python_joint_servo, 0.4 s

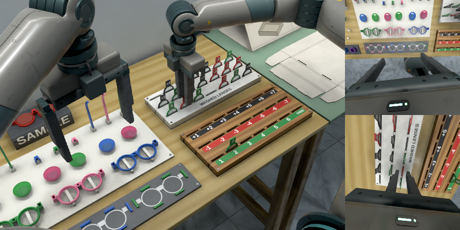R joints 89 25 -88 87 -91 91 -21, 661 -107 38, 0 0 -100, -99 11 0, 26. L joints 115 48 -87 112 114 -103 67, 511 248 263, 0 0 -100, 0 -100 0, 128. Torso joints 606. Base. Camera 49 437 771, 56 -45 -70, -66 -75 -5
right.servo_j([1.553, 0.435, -1.541, 1.527, -1.589, 1.593, -0.365])
right.gripper.move(0.026)
left.servo_j([2.012, 0.832, -1.521, 1.946, 1.991, -1.803, 1.172])
left.gripper.move(0.128)
torso.move(0.606)
base.move(0.000, 0.000, 0.000)

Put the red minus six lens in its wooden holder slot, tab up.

right.servo_j([1.553, 0.434, -1.542, 1.526, -1.590, 1.593, -0.365])
right.gripper.move(0.000)
